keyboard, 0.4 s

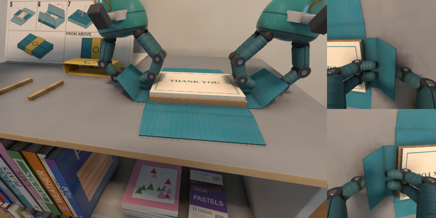R 175 122 274, -16 99 1, -98 -16 10, 20, tips 0 -20 130, 12 18 131, -12 18 131. L -54 121 299, 16 99 -4, -97 16 19, 20, tips 0 19 130, 12 -18 130, -12 -18 130. Base. Head 11 32. Camera 190, 0 52 85, 100 0 0

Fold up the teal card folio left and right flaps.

R> a10 r7 w1 l3 thumb 0 1 -1 L> d9 r7 s2 j2
